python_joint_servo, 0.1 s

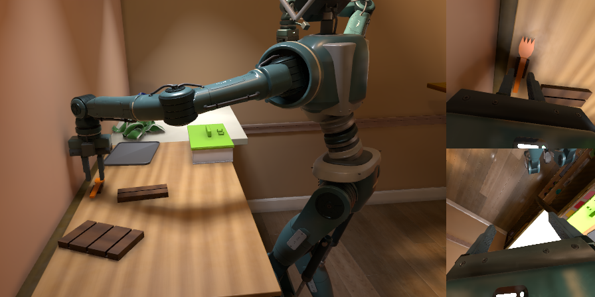R joints -1 121 29 125 -49 92 -136, 296 -293 1160, 0 0 -100, 0 100 0, 110. L joints 71 62 -73 57 -98 86 -55, 503 543 898, 0 0 -100, -75 -66 0, 27. Torso joints 401. Base. Camera -413 1197 1332, 54 -78 -32, -82 -57 -2
right.servo_j([-0.015, 2.109, 0.509, 2.177, -0.860, 1.611, -2.373])
right.gripper.move(0.110)
left.servo_j([1.247, 1.077, -1.265, 0.992, -1.707, 1.502, -0.957])
left.gripper.move(0.027)
torso.move(0.401)
base.move(0.000, 0.000, 0.000)

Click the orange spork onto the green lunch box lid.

left.servo_j([1.211, 1.064, -1.269, 0.973, -1.704, 1.459, -0.964])
